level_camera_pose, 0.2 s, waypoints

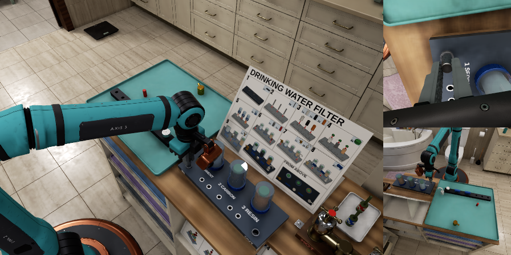R -32 764 553, 0 100 0, 68 0 73, 15. Camera 844, -2 74 67, 100 3 0
R492691388500600500568500573015

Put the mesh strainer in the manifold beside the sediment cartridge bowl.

R492693388500600500568500573000
